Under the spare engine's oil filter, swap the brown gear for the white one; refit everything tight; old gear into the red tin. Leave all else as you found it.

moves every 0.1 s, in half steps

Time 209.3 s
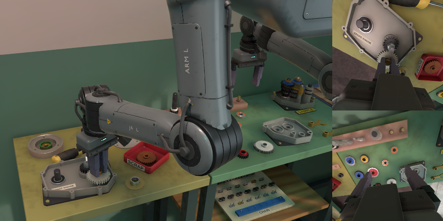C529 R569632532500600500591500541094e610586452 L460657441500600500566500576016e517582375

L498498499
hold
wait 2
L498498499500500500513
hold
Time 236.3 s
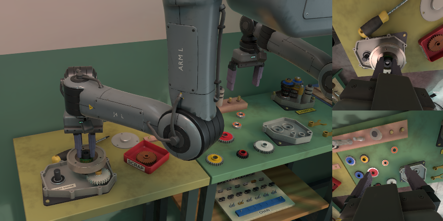C529 R569632532500600500591500541094e610585452 L450648449500600500599500512023e512585389

L501502498500610500500
L501502498499610502500
L501502498499612502500e485502504
L500502497500610500500e493500500
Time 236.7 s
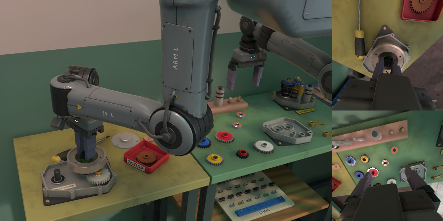C529 R569632532500600500591500541094e610586452 L450648449500600500576500434023e508586393

L500502497500610500500e496500495
L500502497499610502500e496500495
L500502497500608500500e498502496
L498502499500608500500e497500493
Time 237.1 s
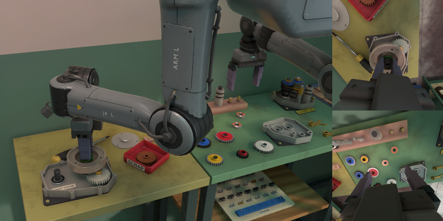C529 R569632532500600500591500541094e610586452 L450649448500600500492500400023e508586393

L498502499502608501500e496500492
L498502499502608501500e496500495
L498502499500610500500e496500495
L498502499500610500500e493500495
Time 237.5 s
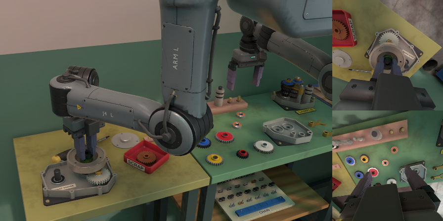C529 R569632532500600500591500541094e610586452 L450649448500600500429500430023e508586393

L498502499502608501500
L498502499500600500510e489502502
L498502499500564500509
hold
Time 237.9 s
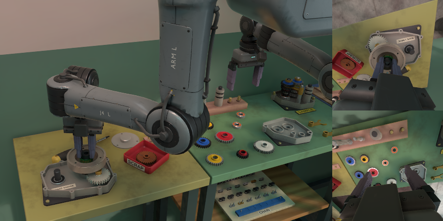C529 R569632532500600500591500541094e610585452 L450649448500600500400500501026e506586394

hold
hold
hold
hold
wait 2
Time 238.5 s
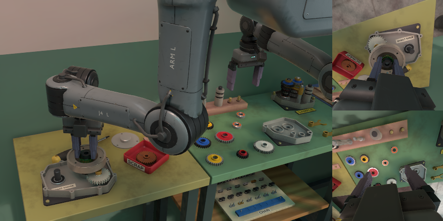C529 R569632532500600500591500541094e610586452 L450649448500600500400500502032e506586393

L502498501500454500500
L500496503500408500500
L502498501500394500500
L502500501500394500500
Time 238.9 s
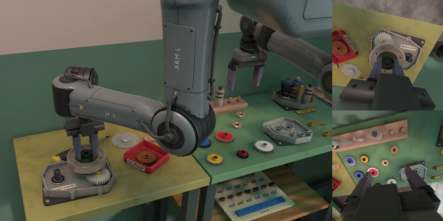C529 R569632532500600500591500541094e610586452 L450648448500600500413500450032e509586392

L500500500500396500500
L500500500500396500500
L500500500499396502500
L500500500499396502500
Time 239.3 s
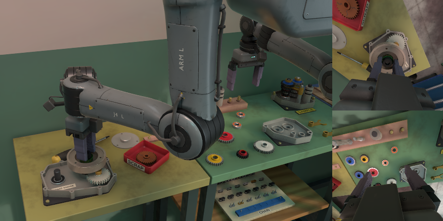C529 R569632532500600500591500541094e610585452 L450649448500600500476500403032e512585389

L500500500502396501500
L500500500500396500500
L500500500500394500500
L500500500500394500500
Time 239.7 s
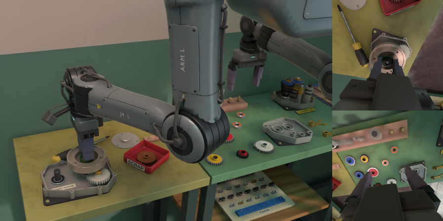C529 R569632532500600500591500541094e610586452 L450648449500600500553500415032e514585386

L501500498500396500500
L500500500500396500500
L499500502500396500500
L497500500500396500500
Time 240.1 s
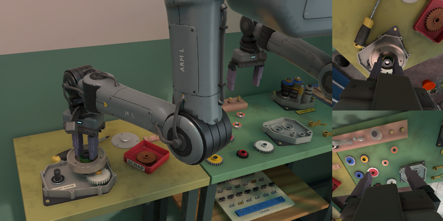C529 R569632532500600500591500541094e610586452 L450648449500600501598500479032e514584385

L498500499498394499500
L500500500498394499500
L502500501500396500500
L500500500500396500500
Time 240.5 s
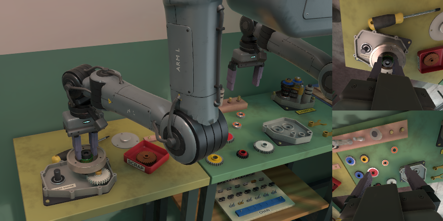C529 R569632532500600500591500541094e610586452 L450648448500600500588500548032e513585385

L500500500500396500500
L500500500500396500500e479504509
L500500500500396500500
L500500500498396499500
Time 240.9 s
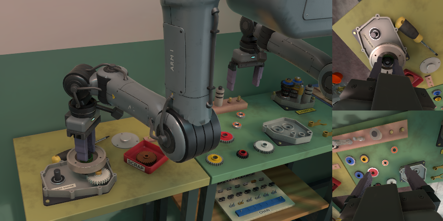C529 R569632532500600500591500541094e610586452 L450648449500600501517499598032e510585387

L498500499498394499500
L498500499500394500500
L502500501500396500500
L503500500498396499500e490500510
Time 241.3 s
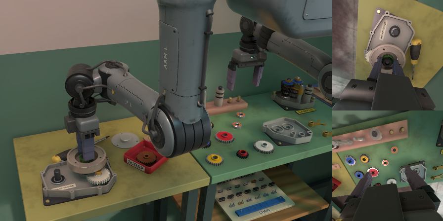C529 R569632532500600500591500541094e609586452 L450649448500600500441500581032e506586391

L498500499500396500500e497498500
L498500499500396500500e501500498
L500500500500394500500e500500497
L500500500500394500500e498498499
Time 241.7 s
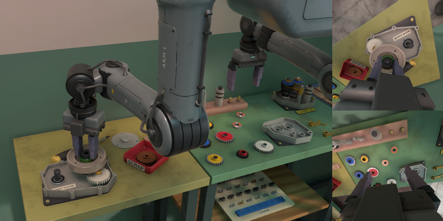C529 R569632532500600500591500541094e610586452 L450648448500600500401500514032e506586391

L500500500500394500500e500500500
L500500500500394500500e501500498
L500500500500394500500e500500500
L500500500500394500500e499500502
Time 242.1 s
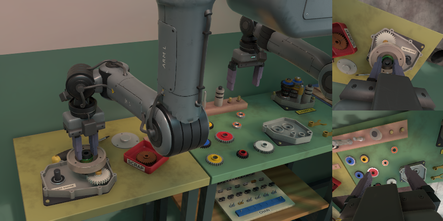C529 R569632532500600500591500541094e610586452 L450648448500600500421500439032e506586391

L499500502500394500500e498500503
L500500500500398500500e498500503
L500500500500416500500
L500502500500440500500
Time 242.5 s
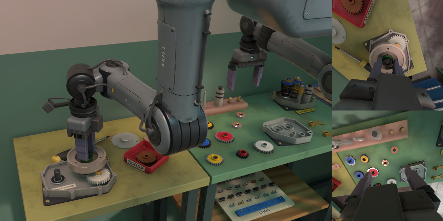C529 R569632532500600500591500541094e610586452 L450648448500600500476500403032e505586392

L500502500500468500500e500500503
hold
L501500498500498500500
L499500502500500500468
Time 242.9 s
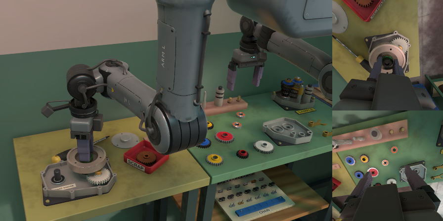C529 R569632532500600500591500541094e610586452 L450649448500600500498500400032e505586392

L499500502
hold
hold
hold
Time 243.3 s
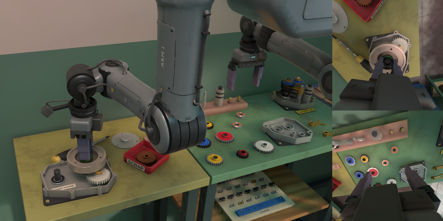C529 R569632532500600500591500541094e610586452 L450649448500600500497500400025e505586392

hold
hold
hold
L500500500500546500500
L500500500500592500500
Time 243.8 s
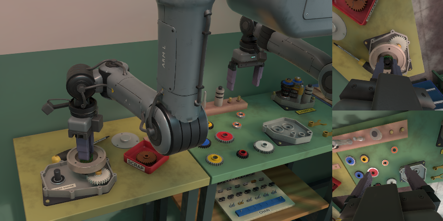C529 R569632532500600500591500541094e610586452 L450649448500600500474500403023e505586392

L500500500500608500500
L500500500500608500500
L500500500500610500500
L500500500500610500500
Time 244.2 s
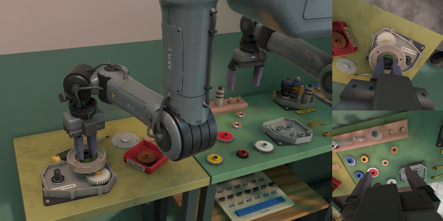C529 R569632532500600500591500541094e609586452 L450649448500600500417500445023e509585388

L500500500500608500500
L500500500500608500500
L500500500500608500500
L500500500500608500500
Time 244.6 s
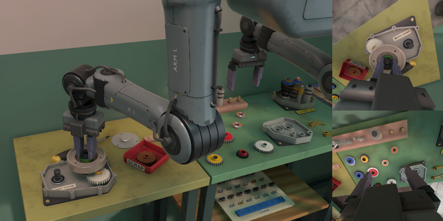C529 R569632532500600500591500541094e609586452 L450649448500600500406500534023e512585385

L500500500500608500500
L500500500500608500500
L500500500500608500500
L500500500500608500500
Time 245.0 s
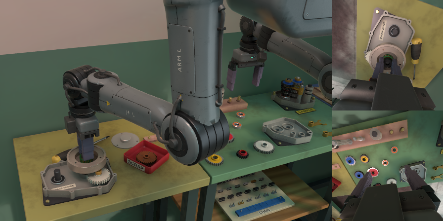C529 R569632532500600500591500541094e610586452 L450649448500600500452500588023e513585384

L500500500500608500500
L500500500500608500500
L500500500500608500500
L500500500500608500500
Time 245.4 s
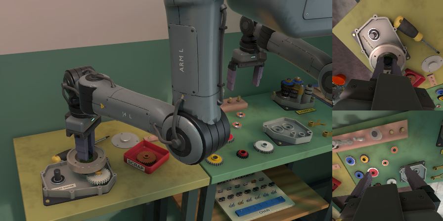C529 R569632532500600500591500541094e610586452 L450649448500600500542500591023e514585385

L500500500500608500500
L500500500500608500500e490502515
L500500500500608500500
L500500500500608500500
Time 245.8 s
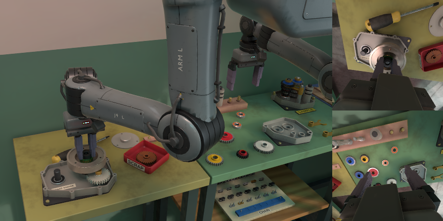C529 R569632532500600500591500541094e610586452 L450649448500600500595500531023e512585388

L500500500500608500500
L500500500500608500500
L500500500500608500500
L500500500500608500500
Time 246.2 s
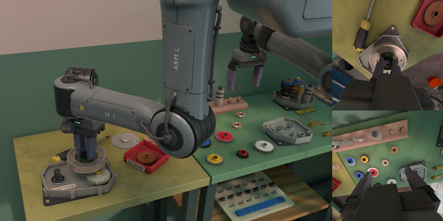C529 R569632532500600500591500541094e610586452 L450649448500600500587500451023e509586391

L500500500500608500500e486502510
L500500500500608500500e496500502
L500500500500608500500e501500498
L500500500500608500500e500500500
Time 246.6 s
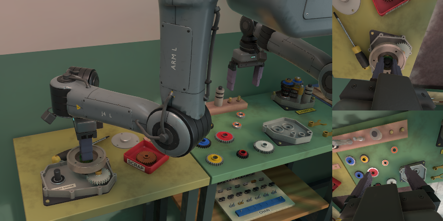C529 R569632532500600500591500541094e610586452 L450649448500600500523500403023e507586392

L500500500500608500500e500500500
L500500500500608500500e500500500
L500500500500608500500e499500502
L500500500500610500500e500500500
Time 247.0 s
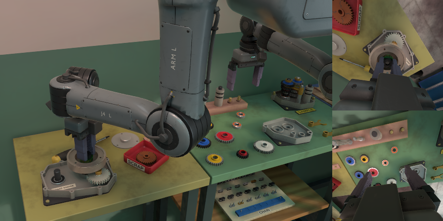C529 R569632532500600500591500541094e610586452 L450649448500600500445500417023e507586392

L500500500500610500500e501500498
L500500500500610500500
L500500500500608500500e492500504
L500500500500600500510
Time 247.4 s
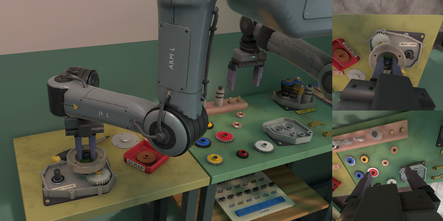C529 R569632532500600500591500541094e610586452 L450649448500600500401500484023e505586392

L500500500500564500509e498500503
hold
hold
hold
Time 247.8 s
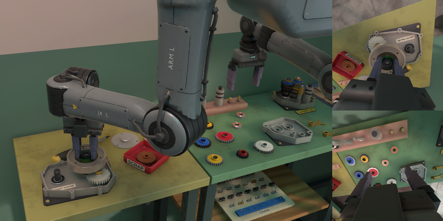C529 R569632532500600500591500541094e610586452 L450649448500600500400500503032e505586392

hold
hold
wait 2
L500496500500454500500
L500494500500408500500
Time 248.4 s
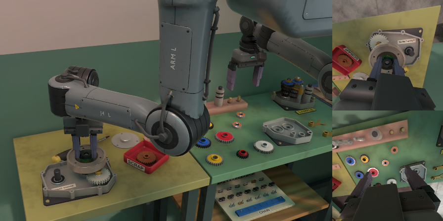C529 R569632532500600500591500541094e610586452 L450649448500600500402500479032e506586393

L503496500500394500500
L500498500500394500500
L498500499500394500500
L500500500502394501500
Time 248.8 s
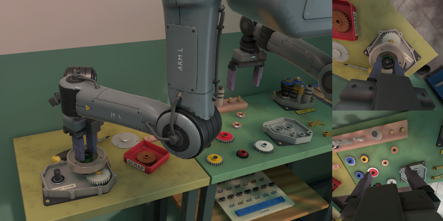C529 R569632532500600500591500541094e610586452 L450648448500600500449500414032e511585390

L500500500502396501500
L500500500500396500500
L500500500500396500500
L500500500500396500500
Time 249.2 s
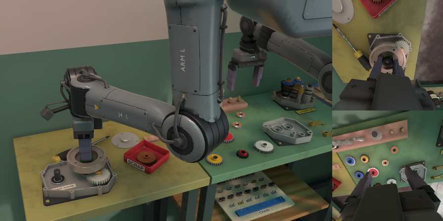C529 R569632532500600500591500541094e610586452 L450648448500600501516501401032e514585387

L500500500498396499500
L500500500498394499500
L500500500499396502500
L500500500499396502500
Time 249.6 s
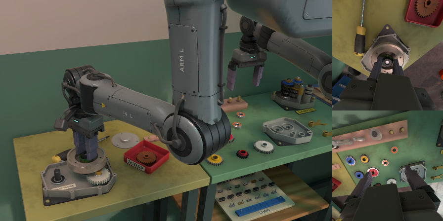C529 R569632532500600500591500541094e610586452 L450649448500600500587500451032e514585385

L498500499500396500500
L500500500500396500500
L500500500500394500500
L500500500500394500500
